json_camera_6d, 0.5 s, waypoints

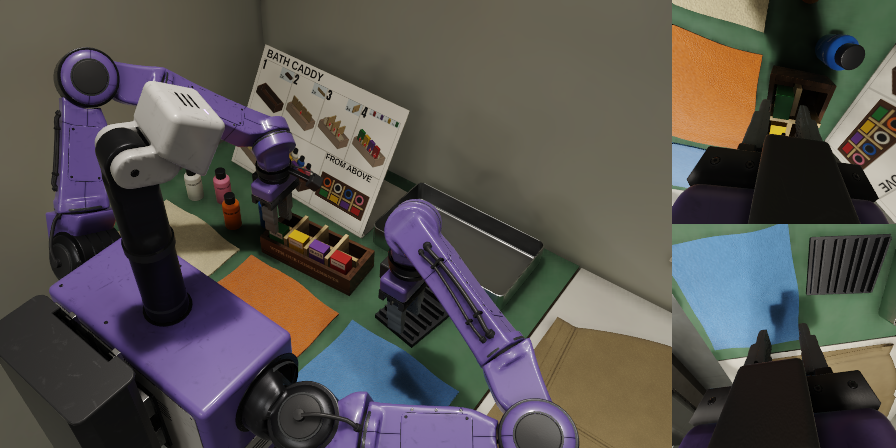R 116 155 1123, 0 71 70, 62 -55 55, 39. L -120 -10 1378, 0 71 70, 54 -59 59, 36. Base. Camera 1062, 0 -71 -70
{"right": {"position": [0.116, 0.155, 1.123], "rotation": [-0.781, -0.435, 0.448, 0.624, -0.550, 0.555], "gripper": 0.039}, "left": {"position": [-0.120, -0.010, 1.378], "rotation": [-0.839, -0.380, 0.389, 0.544, -0.592, 0.594], "gripper": 0.036}, "base": [0.000, 0.000, 0.000]}

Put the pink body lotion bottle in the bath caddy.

{"right": {"position": [0.116, 0.155, 1.123], "rotation": [-0.781, -0.435, 0.448, 0.624, -0.550, 0.555], "gripper": 0.039}, "left": {"position": [-0.167, -0.074, 1.391], "rotation": [-0.827, -0.392, 0.402, 0.562, -0.584, 0.586], "gripper": 0.036}, "base": [0.000, 0.000, 0.000]}
